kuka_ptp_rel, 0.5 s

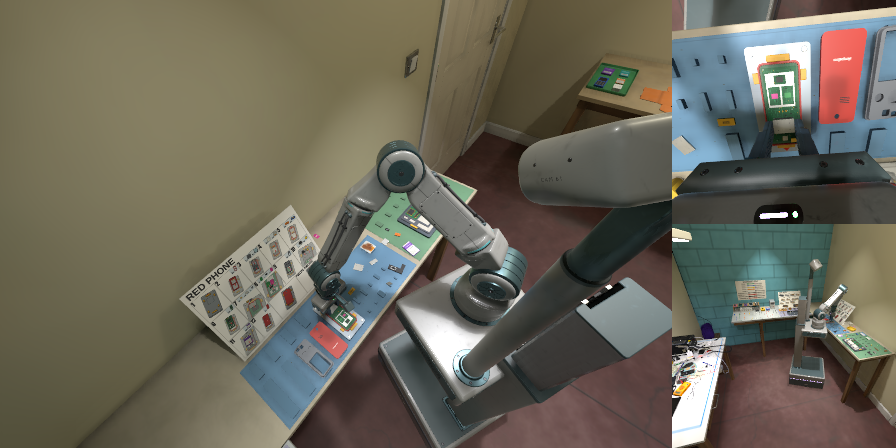R joints -32 43 37 117 -45 35 76, 273 391 38, -1 0 -100, -40 92 0, 30. Torso joints 530. Base. Camera -122 480 985, 58 -21 -79, -43 -90 -8

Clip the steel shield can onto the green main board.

PTP_REL {A1 -0.58, A2 0.59, A3 -0.76, A4 -0.06, A5 -0.57, A6 -0.67, A7 0.47}
GRIP(26.7)
